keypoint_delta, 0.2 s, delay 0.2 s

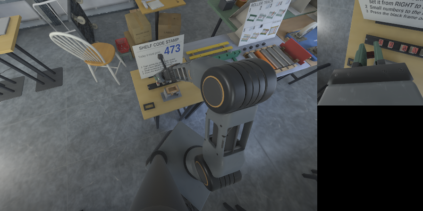R -6 568 432, -48 76 44, 75 11 65, 21. Base. Camera 1525, 0 93 37, 100 0 0

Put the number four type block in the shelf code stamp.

R475497474578510558579503519 B500500500
